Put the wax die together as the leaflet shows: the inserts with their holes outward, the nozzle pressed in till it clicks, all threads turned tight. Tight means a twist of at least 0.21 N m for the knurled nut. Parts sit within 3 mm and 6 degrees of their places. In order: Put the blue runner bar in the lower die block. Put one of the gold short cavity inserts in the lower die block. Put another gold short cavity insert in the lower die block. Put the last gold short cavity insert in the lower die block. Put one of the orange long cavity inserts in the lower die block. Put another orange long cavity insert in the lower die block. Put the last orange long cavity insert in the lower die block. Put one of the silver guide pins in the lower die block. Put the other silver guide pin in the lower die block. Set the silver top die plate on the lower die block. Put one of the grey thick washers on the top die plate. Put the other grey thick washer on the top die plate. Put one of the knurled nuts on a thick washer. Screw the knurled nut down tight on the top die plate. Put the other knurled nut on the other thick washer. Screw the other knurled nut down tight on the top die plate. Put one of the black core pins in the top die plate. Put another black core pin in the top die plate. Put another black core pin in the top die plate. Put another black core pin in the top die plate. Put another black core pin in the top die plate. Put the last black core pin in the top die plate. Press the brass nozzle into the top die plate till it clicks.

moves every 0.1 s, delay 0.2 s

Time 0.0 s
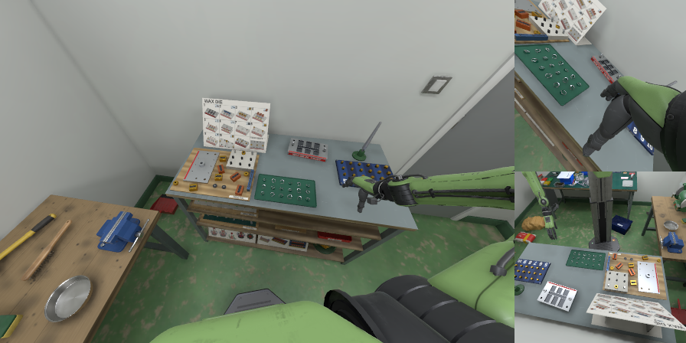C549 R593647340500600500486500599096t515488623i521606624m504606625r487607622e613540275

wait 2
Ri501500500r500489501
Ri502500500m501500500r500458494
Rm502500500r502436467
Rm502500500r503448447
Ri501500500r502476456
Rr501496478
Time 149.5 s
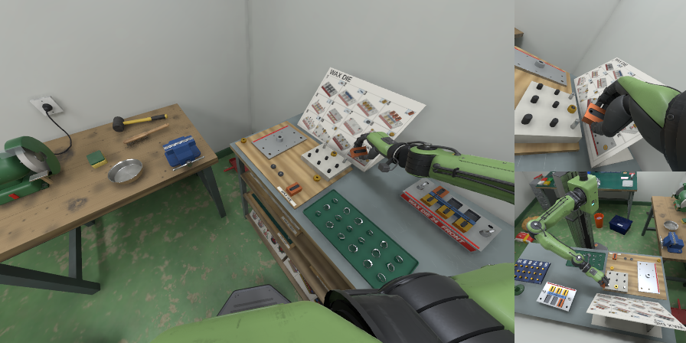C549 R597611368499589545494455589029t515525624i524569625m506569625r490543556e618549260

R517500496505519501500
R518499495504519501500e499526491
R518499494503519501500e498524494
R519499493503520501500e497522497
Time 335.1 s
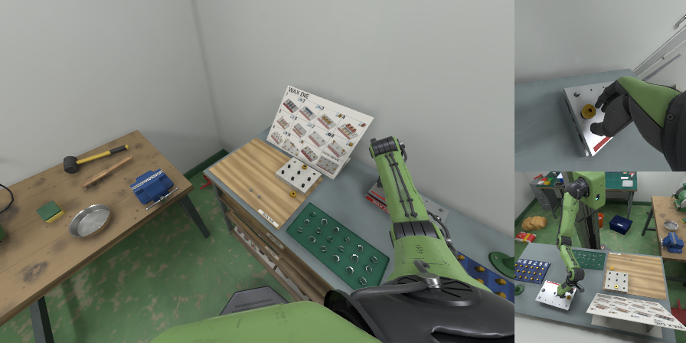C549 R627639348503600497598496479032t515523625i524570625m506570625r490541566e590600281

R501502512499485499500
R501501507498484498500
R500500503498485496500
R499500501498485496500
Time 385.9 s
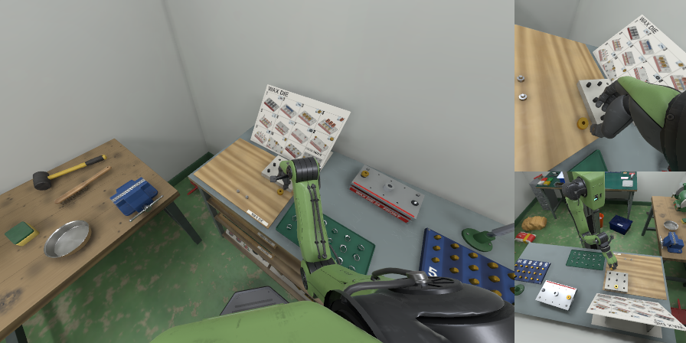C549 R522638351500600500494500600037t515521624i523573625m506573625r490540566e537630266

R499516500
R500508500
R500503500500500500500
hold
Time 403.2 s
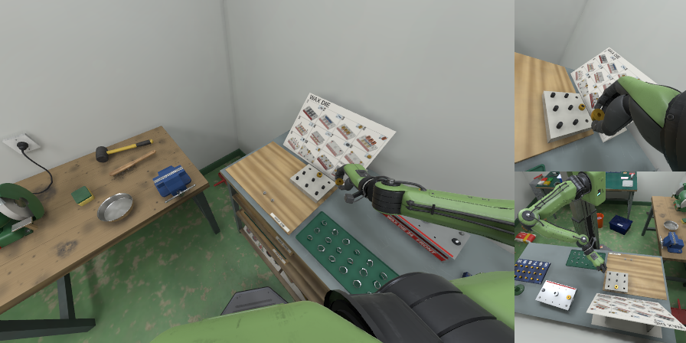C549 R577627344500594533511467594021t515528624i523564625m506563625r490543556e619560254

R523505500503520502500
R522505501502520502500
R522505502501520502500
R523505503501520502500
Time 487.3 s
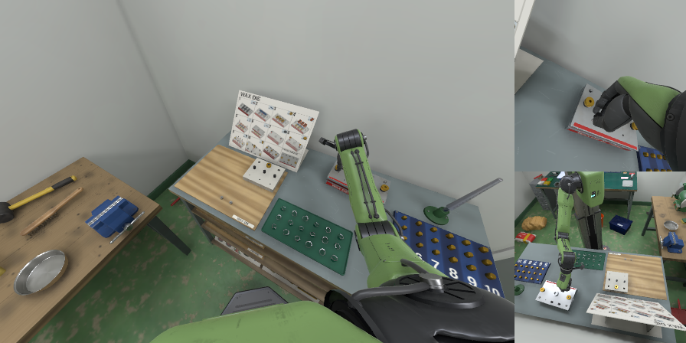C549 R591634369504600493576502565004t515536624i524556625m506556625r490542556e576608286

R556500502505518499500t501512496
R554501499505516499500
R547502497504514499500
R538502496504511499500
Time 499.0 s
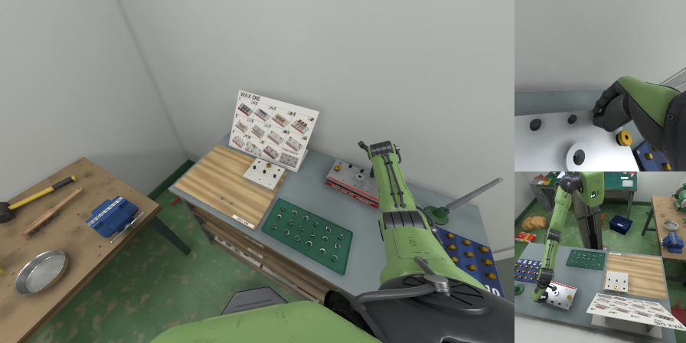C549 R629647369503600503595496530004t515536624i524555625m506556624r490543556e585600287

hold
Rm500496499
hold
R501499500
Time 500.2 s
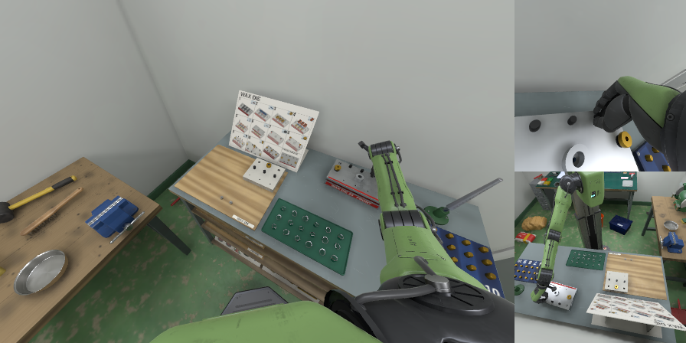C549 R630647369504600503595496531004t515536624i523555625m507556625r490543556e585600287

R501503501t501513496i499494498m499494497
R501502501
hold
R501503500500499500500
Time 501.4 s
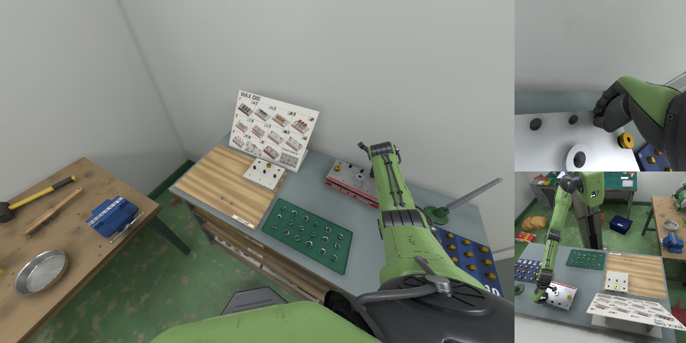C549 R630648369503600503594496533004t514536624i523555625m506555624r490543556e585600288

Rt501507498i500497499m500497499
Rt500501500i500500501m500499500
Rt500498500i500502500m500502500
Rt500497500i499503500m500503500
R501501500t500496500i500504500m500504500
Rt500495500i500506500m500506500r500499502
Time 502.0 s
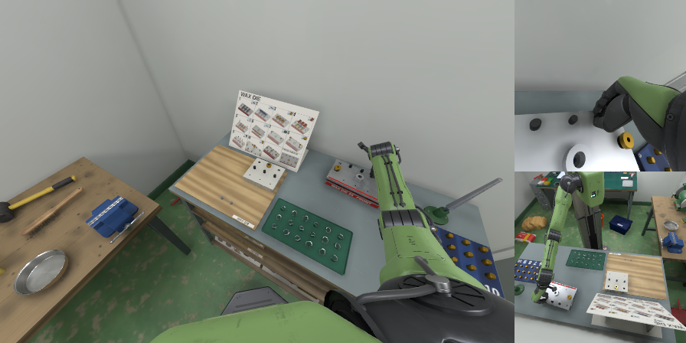C549 R630648370503600503594496533007t514534624i523556625m506556625r490543556e585600288

Rt501494500i501505500m500505500r500498506
Rm500504500r500497507
Rt501495501i500502500r500498506
Rt501496501r500499505
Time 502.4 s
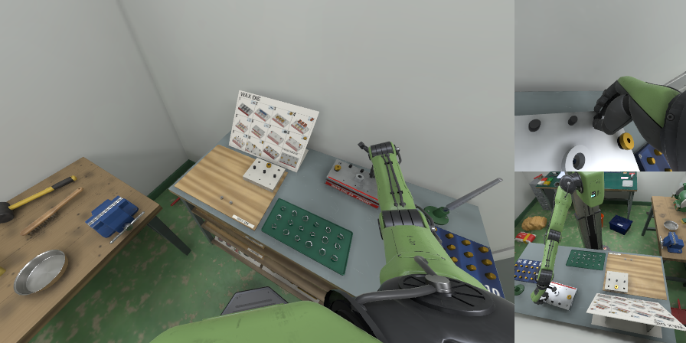C549 R630648369503600503594496533017t514531624i523562625m506562625r490541559e585600288

Rt501496501i500501500r500500503
hold
hold
R500493500500501500500
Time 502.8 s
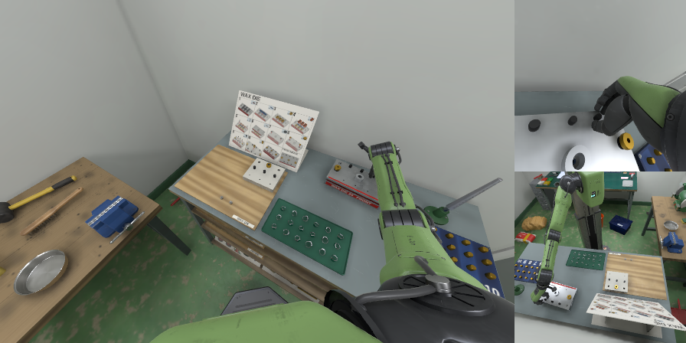C549 R630648370503600503594496533020t515528624i524564625m506564625r490540566e585600288

R498484500499501499500t500497501
R489478503499498499500t500501500
R476480506498494500500t500503500
R460486510496489501500
R450493512496485502500
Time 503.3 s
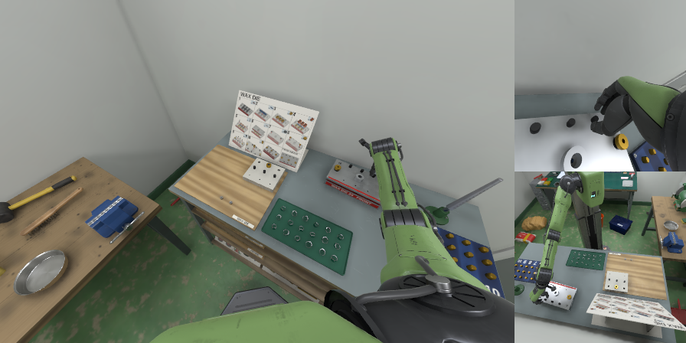C549 R627642370504600502594495534022t515526625i524564625m506564625r490540566e584599288

R444497511496483502500t499501500
R443498509496482502500
R443498508496481502500
R444499507496480502500
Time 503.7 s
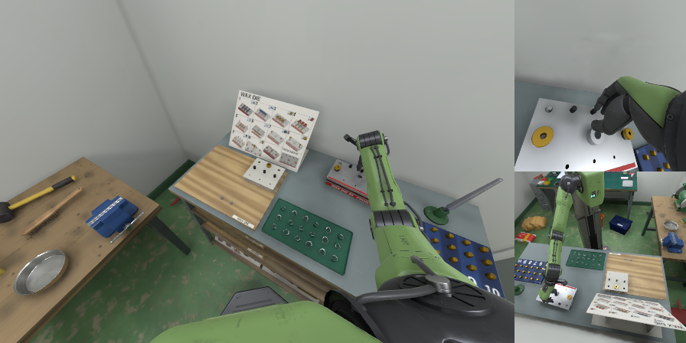C549 R607639374502600497585500553020t515529624i524564625m506564625r490540566e578604289

R444499506497481502500
R443499505498481502500
R443499505499481502500
R443498506500481502500
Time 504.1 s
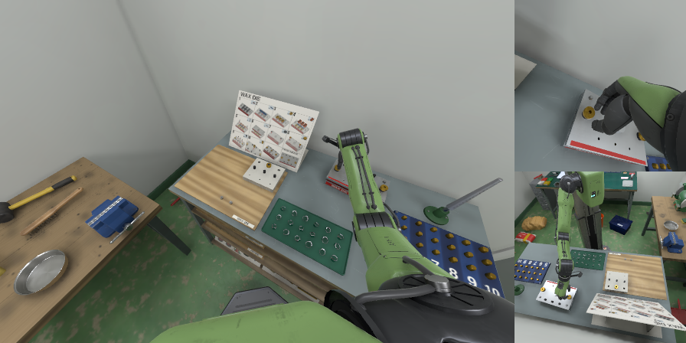C549 R585638377502600493568504574019t515529624i524564625m506564625r490540566e568609290

R442497507500481503500
R442495507501481503500
R442494507501482503500
R443493508502483503500
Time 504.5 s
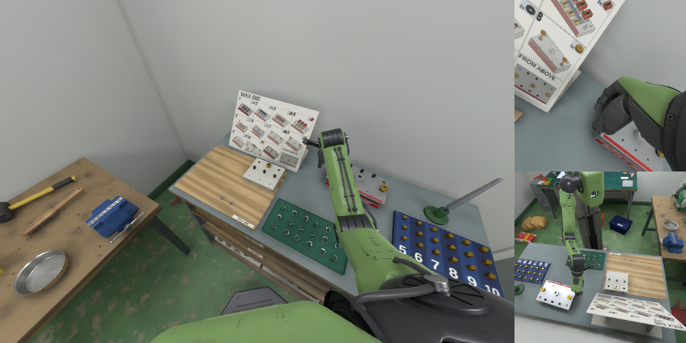C549 R562638379501600493545506589019t515529624i524564625m506564625r490540566e556613292

R442492508502483503500
R442493508503483503500
R442495508503483503500
R443497508502483502500
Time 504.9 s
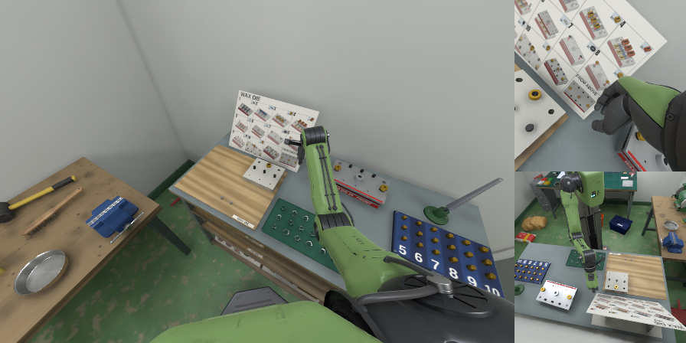C549 R539635383499600495521505598019t515529624i524564625m506564625r490540566e543614294

R443501508502482502500
R443508507502482501500
R446516505502482500500
R452523504502483499500
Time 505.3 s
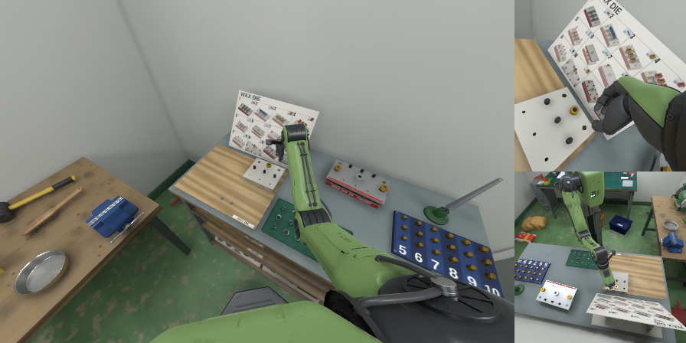C549 R516634386497600498497502600019t515529624i524564625m506564625r490540566e529612296

R461526502502486499500
R470524500501489499500
R479519498501492499500
R485513499501494499500
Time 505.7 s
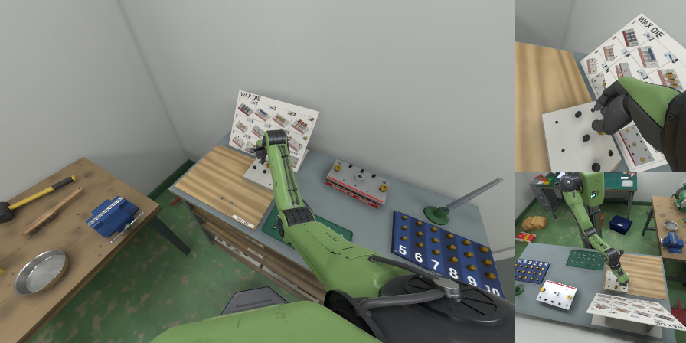C549 R498643388499600500475500597019t515529624i524564625m506564625r490540566e521611296

R492507499
hold
R500500500
hold
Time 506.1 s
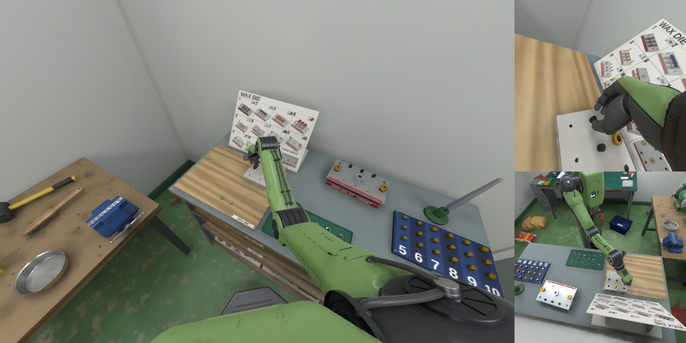C549 R493648388500600500468500595019t515529624i524564625m506564625r490540566e519611295

R500501500t500499500i500501500m500501500
R500505499
R501509499
R501511499
R501509500
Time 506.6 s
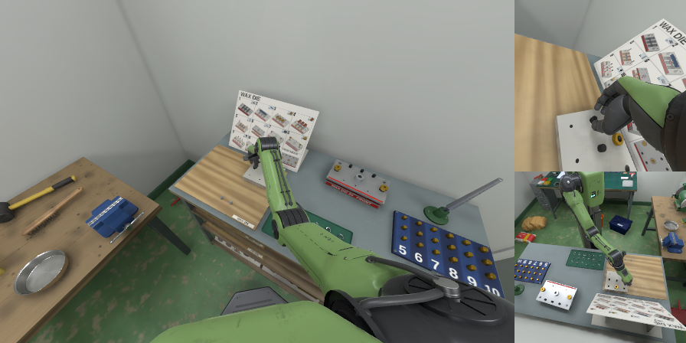C549 R493649388500600500468500595021t515529624i524565625m506565625r490540566e519612295

R500506500
hold
hold
hold
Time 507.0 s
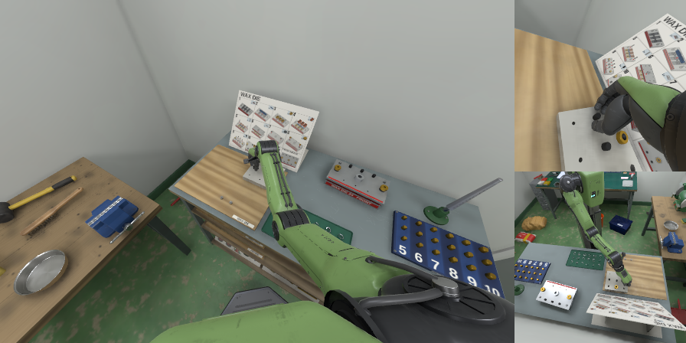C549 R493652388500600500468500595021t515528624i524565625m506565625r490540566e519612294

Rt500506500i500496500m500496500
hold
Ri500496500
Rt500505500i500495500m500496500
Rt500505500m500496500
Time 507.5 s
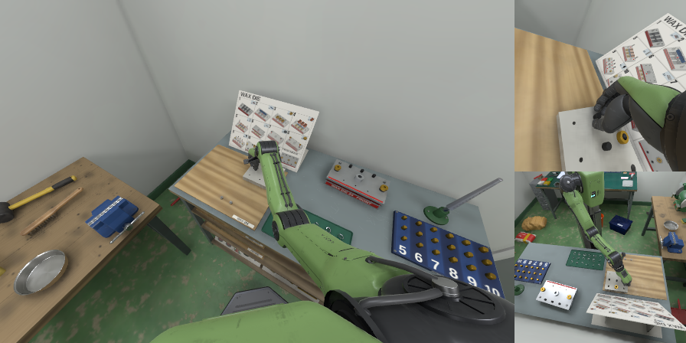C549 R493652388500600500468500595012t515534625i524561625m506561625r490540566e519612294

Rt500505500i500495500m500496500
Rt500500499i500495500m500496500
Rt501504498i499498499m500499499
Rt501510496i499497498m500497498r500500498
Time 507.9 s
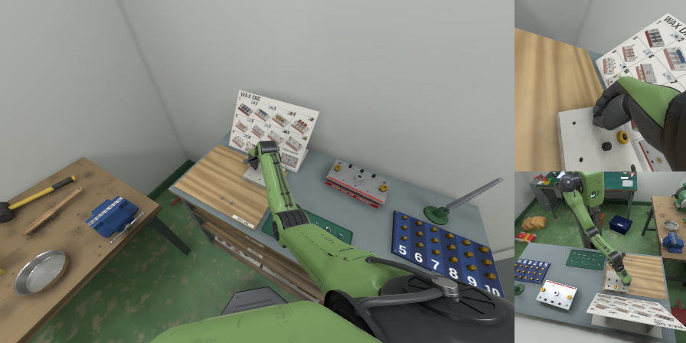C549 R493652388500600500468500595006t515536625i524557626m506558625r490540566e519612294

Rt502517494i499496497m500496497r500500497
Rt501515495i499494498m500495498
Rt501513496r500500497
Ri498493498r500500497
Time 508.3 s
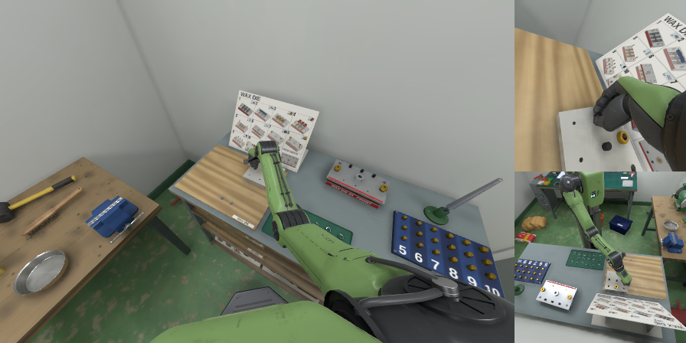C549 R493652388500600500468500595004t515539623i524557625m506558625r490540563e519612294

Rm500494497
Rr500500497
hold
R500498500
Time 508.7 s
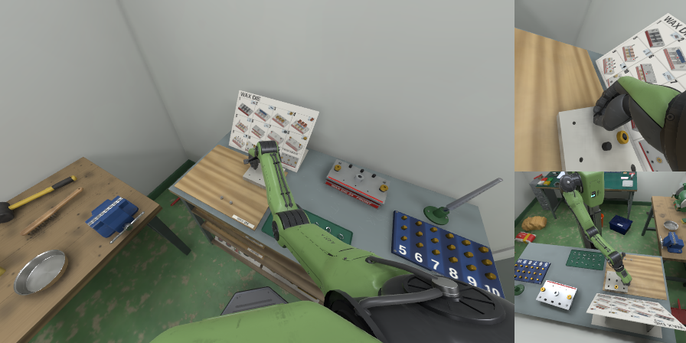C549 R493652388500600500468500595004t515539624i524557625m506558625r490540560e519612294

R500490500r500501498
R501479500
R503468501500501500500
R509462500500503500500r500501499
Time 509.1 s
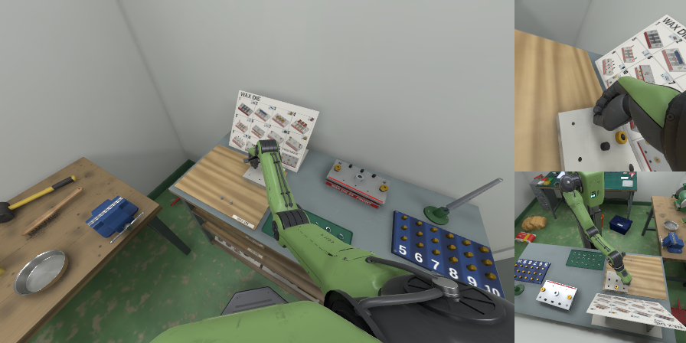C549 R493649387500600500468500595004t515539624i524557625m506558625r490541557e519612295

R524463498500508501500
R539468496499513501500
R549477493499517501500t500512496r500501499
R553483491499518501500
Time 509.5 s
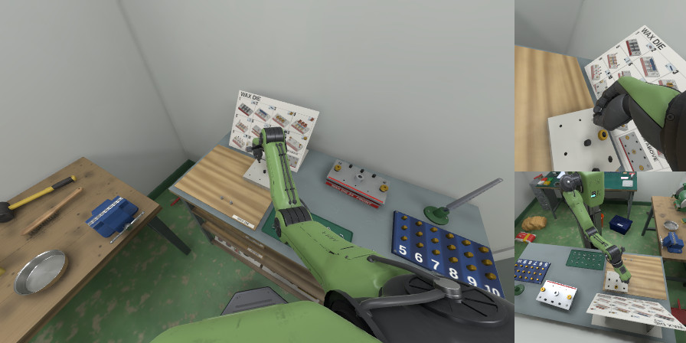C549 R502634387499600500478500598004t515539624i524557625m506558625r490542556e523611296

R553492488498519501500
R553498487497519500500
R553504487497519500500
R554507487498519499500
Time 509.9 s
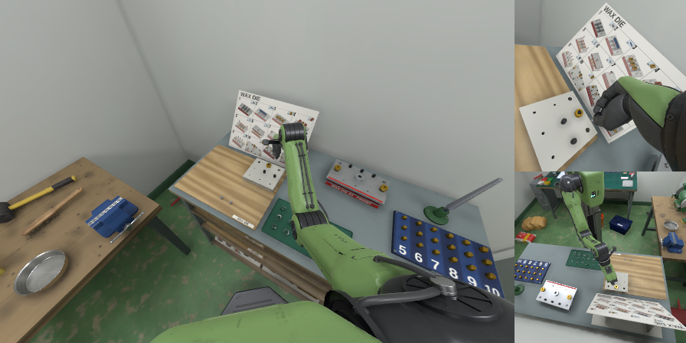C549 R523630382497600499504502600004t515538624i523557625m506558625r490543556e535614294

R553508487498519499500
R552507488499519499500
R551505488499519499500
R550503489500519498500
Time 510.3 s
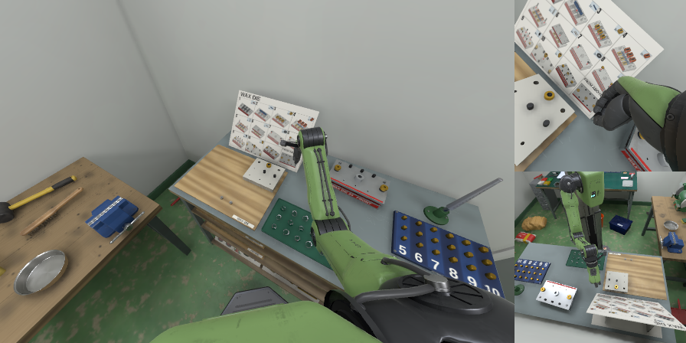C549 R544633376497600497531504595004t515538624i523557625m506558625r490543556e549617290

R549501490501519498500
R548500490502519498500
R548500489502519498500
R547501489503519498500
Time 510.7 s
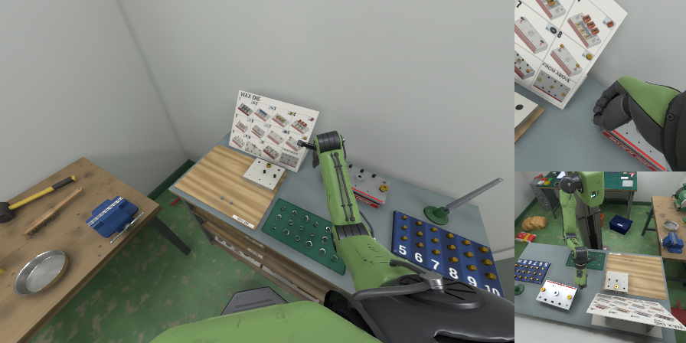C549 R564634372498600499555502583004t515538624i523557625m506558625r490543556e562616285

R547502488503519498500
R545502488503518498500
R540502489502515498500
R533502491502512498500
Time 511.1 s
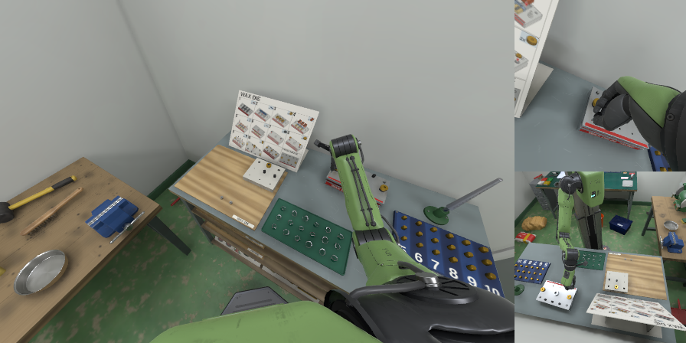C549 R583634367501600503575497566004t515538624i523557625m506558625r490543556e574613281

R524501492502509498500
R517500494502506498500
R509500497501503499500
hold
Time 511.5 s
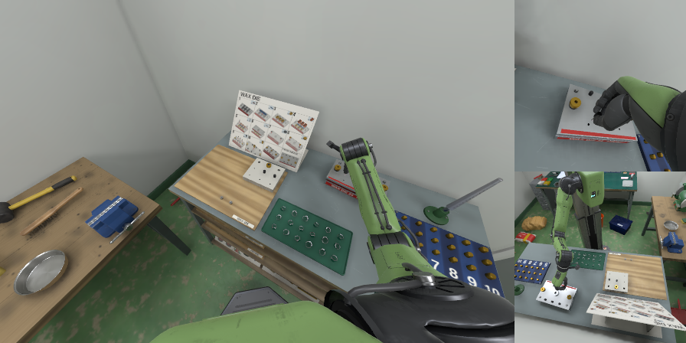C549 R593635364504600506583494555004t515538624i523557625m506558625r490543556e580611277

hold
hold
R499509499500498500500
R498517499500497500500
R498519499500497500500
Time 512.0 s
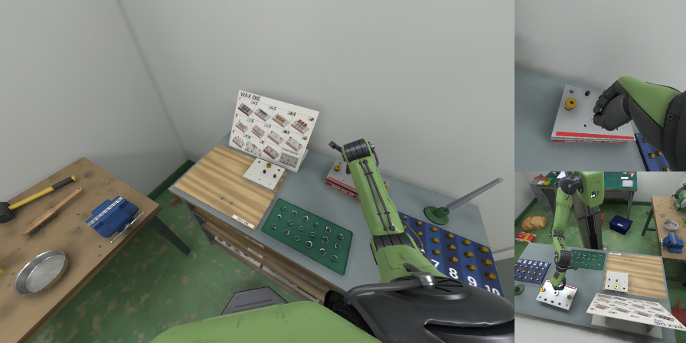C549 R594635364504600506584493554004t515538624i523557625m506558625r490543556e581611277

R499512500500498500500
R499506500
R499502500
hold
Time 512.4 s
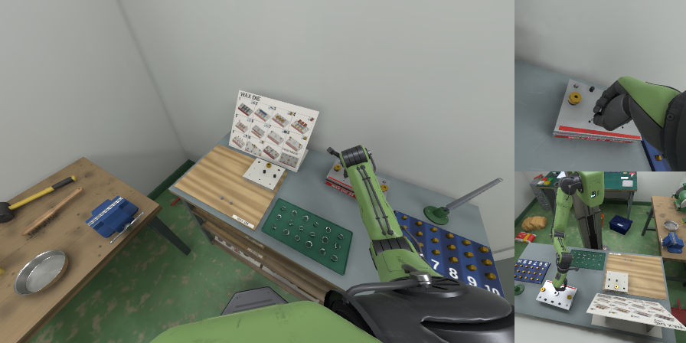C549 R594642364504600506582494557004t515538624i523557625m506558625r490543556e580612275

hold
R499501500501499500500
R499502500502498499500
hold
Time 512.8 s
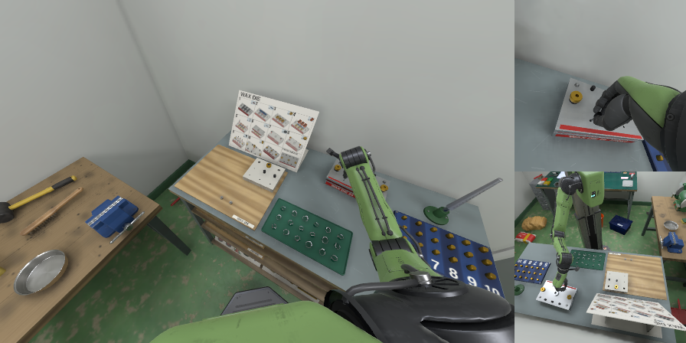C549 R594642364504600506582493557004t515538624i523557625m506558625r490543556e580613274

hold
R500501500
R500502500
R500503500500499500500
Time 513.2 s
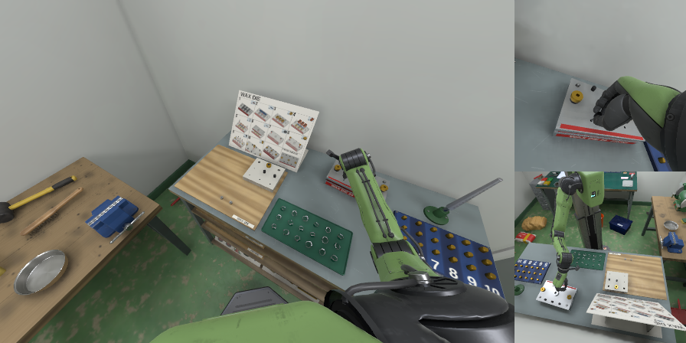C549 R594642364504600508581492559004t515538624i523557625m506558625r490543556e581613273

R499502500
Rt500511496
hold
R500500500
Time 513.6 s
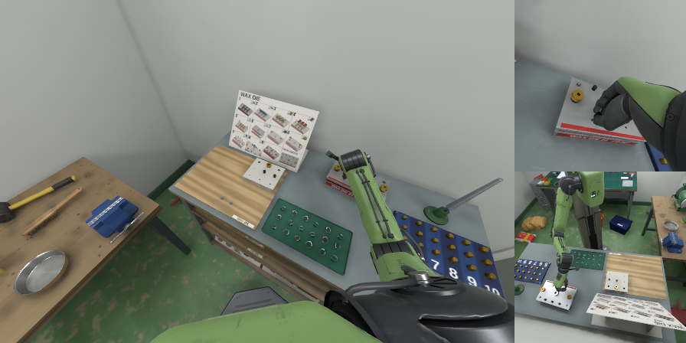C549 R594643364504600508580492559004t515538624i523557625m506558625r490543556e580613273

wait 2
R500502500
R501504500
hold
R500502500
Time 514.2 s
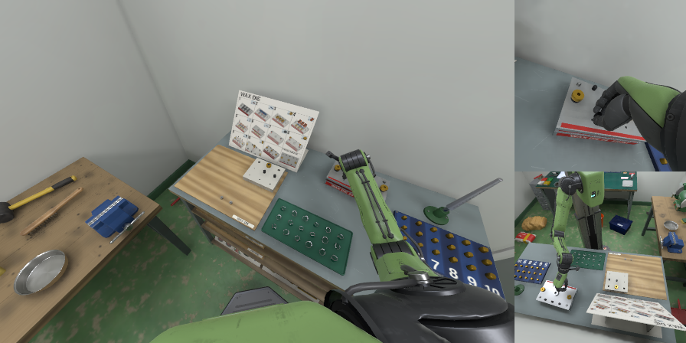C549 R594644364504600508580492559004t515538624i523557625m506558625r490543556e580613273

R500503500500499500500
R500504499
R500503499
hold
